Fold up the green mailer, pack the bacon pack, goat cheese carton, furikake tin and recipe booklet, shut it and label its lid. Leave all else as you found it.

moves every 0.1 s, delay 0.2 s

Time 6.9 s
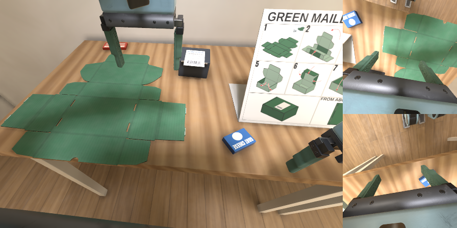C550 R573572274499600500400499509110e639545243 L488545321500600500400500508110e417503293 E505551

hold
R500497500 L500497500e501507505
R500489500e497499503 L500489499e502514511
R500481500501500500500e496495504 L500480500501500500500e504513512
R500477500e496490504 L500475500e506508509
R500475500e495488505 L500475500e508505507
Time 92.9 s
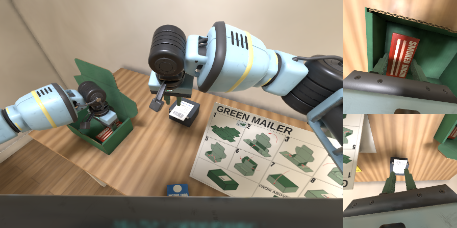C547 R502584339506594534401500517024e575545310 L432636348500600500414500551058e385569288 E501547

hold
hold
L500500500500500500512
hold
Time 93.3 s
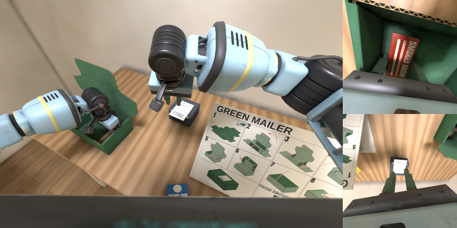C547 R502584339506594534401500517024e574545310 L432643348500600500414500551058e386571288 E501547

hold
hold
R510495501499496499508 L500488500
R528486503497488498500 L500467500
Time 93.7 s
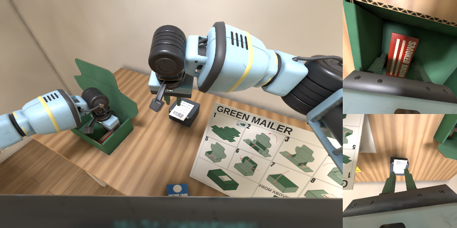C547 R502584339506594534401500517024e575545310 L432643348500600500414500551070e386571288 E501547

R542479504496482498512 L500452500
R547478503495481498500 L501449500
R547480504495481497509 L506454495500502499500
R547481505495480497500 L515462487500506499500
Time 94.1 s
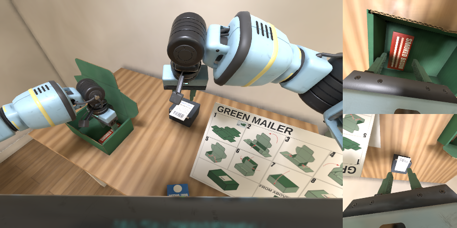C547 R513579341503595531400503501042e585543308 L432630348500600500414500551070e384566288 E501547

R547484504495479497510 L525477478500510499500
R549486504495479496500 L534493472501513498500
R550489504495479496510e531494481 L539503468501514497500
R550491504494479497500 L540506467501515497500
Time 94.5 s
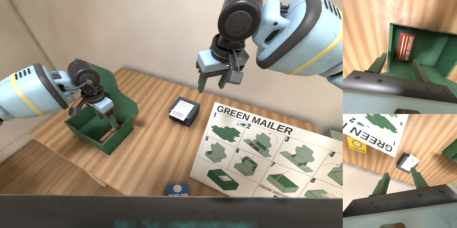C547 R531571342498597525403505475058e603541301 L437615344501600501417500556070e383560288 E501547

R550492504494478497510e527493480 L539507467501515498500
R551494505495478496500e524490480 L539506467501515498500
R551497505495478496509e521494481 L539506467501515497505
R551499504495478497500e517499483 L539505467501515497500
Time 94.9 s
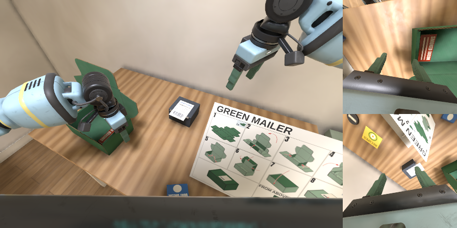C547 R555566344496599515419506442081e616538292 L455616328505600502433502574070e385563290 E501547

R551503504495479497509 L539507466501515497500
R551505504495480497500 L539506467502515497500
R551509504495480496509 L539506467501514498500
R551509505496480497500 L539505467501514498500
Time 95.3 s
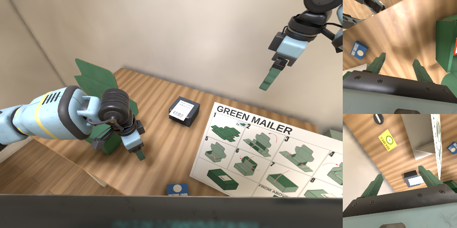C547 R577566347496600507442504419099e624538285 L473619314510599503452502588075e393567295 E501547

R539507504496485498500 L539506467501515497500
R519504501498493498500 L539506466501515497500
L539505466501515497503
R499499500 L538506467501515498500
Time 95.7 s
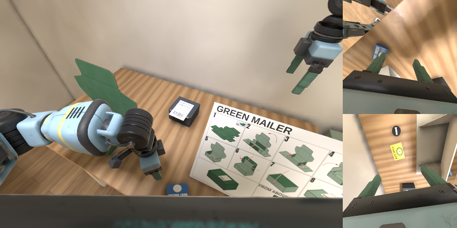C547 R597569349499600501464500407108e627539281 L488621301513599503470501595075e406572300 E501547

L530505474501512498500
L515502488
hold
hold
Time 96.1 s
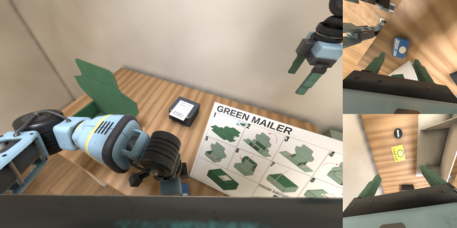C547 R599570349500600500468500405108e627539281 L506624286517599501494500600078e422576304 E501547

hold
hold
hold
hold
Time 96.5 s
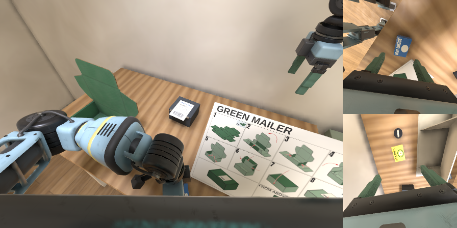C547 R599569349500600500468500405108e628539281 L506624286518598501494500600078e423577304 E501547

hold
L500499500
hold
hold
hold
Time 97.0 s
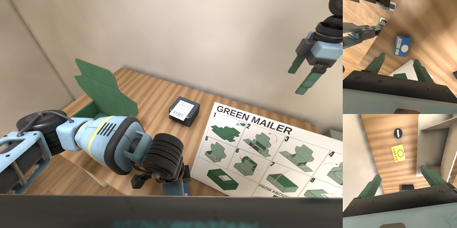C547 R599570349500600500468500405108e628539281 L506624286518598501494500600078e423577304 E501547

L500515502
L500530502
L500536502
L500533502501499500500
R500500500 L500526501
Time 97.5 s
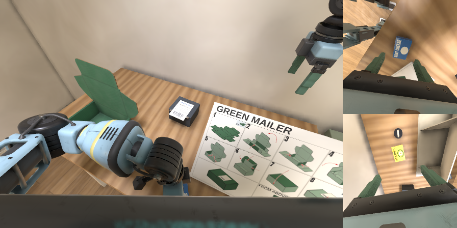C547 R599570349500600500468500405108e627539281 L506630286517598500494501600078e422579303 E501547

L500518500
L500509500
hold
L500500500
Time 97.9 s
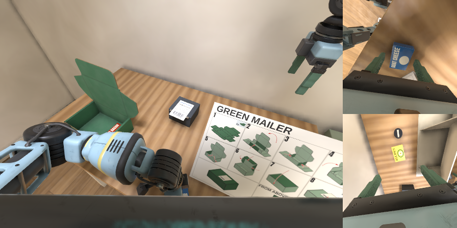C547 R599570349500600500468500405108e627539281 L506642286517598501494500600078e422585300 E501547

L500500500500500500470
hold
hold
hold
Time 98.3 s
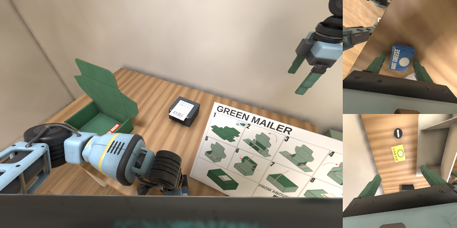C547 R599570349500600500468500405108e628539281 L506643286517598501493500600075e422585300 E501547

L500500500500500500497
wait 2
L498479501500499500500
L494459504500498500500
L482457512500494500500
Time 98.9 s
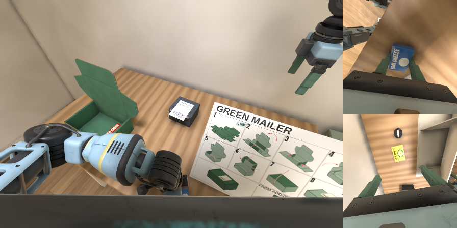C547 R599570349500600500468500405108e627539281 L506643286517598501494500600049e422585300 E501547

L470468519499489500500
L461479524499486500500
L458486526500485500500
L457488527500485500500
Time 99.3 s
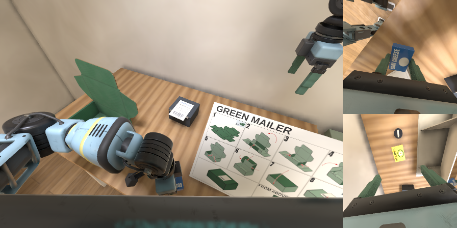C547 R599570349500600500468500405108e627539281 L499626291517598503484500599049e413576302 E501547

L457488527500484500500
L457489527500484500500
L457489527500485501500
L457488527500485501500
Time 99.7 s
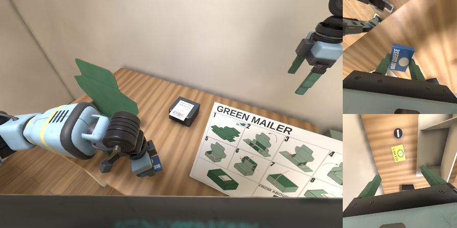C547 R599570349500600500468500405108e628539281 L480620303517598507462500592049e394569295 E501547

L457489527500484500500
L457490529500484500500
L458490530500485500500
L459492532500485500500
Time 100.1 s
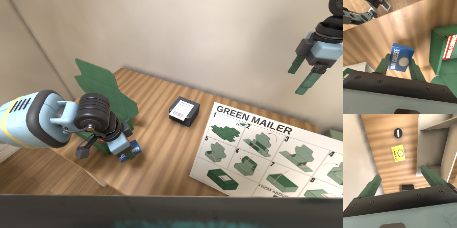C547 R599570349500600500468500405108e628539281 L464616313515598510444500583049e380563285 E501547

L461495534500484501500
L463497536500484501500
L464498538500485500500
L466501540500485500500
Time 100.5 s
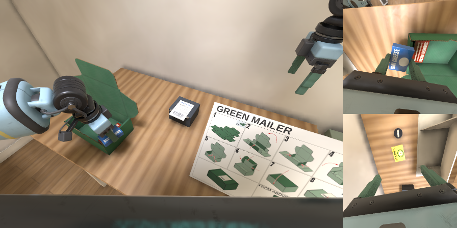C547 R599570349500600500468500405108e628539281 L443612328512598513424500565049e373560279 E501547

L468502541501485501500
L469502542501486501500
L469502542501486500500
L469503541500486500500
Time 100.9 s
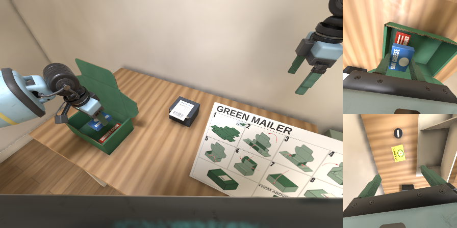C547 R599570349500600500468500405108e628539281 L428612345508599515411500545049e373559279 E501547

L471503539500487500500
L482501524501491500500
L495500508
hold
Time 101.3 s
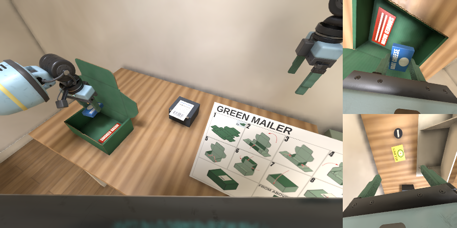C547 R599570349500600500468500405108e628539281 L416613361505599516404501528049e378559285 E501547

hold
hold
hold
hold
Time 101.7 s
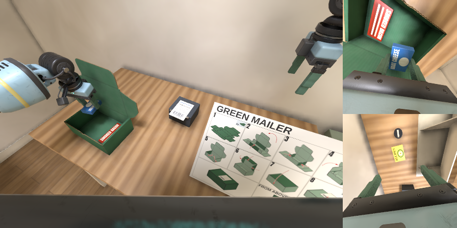C547 R599570349500600500468500405108e628539281 L413613365504598517403500523049e379559285 E501547

L501501500
hold
hold
hold
L497516498500499500500
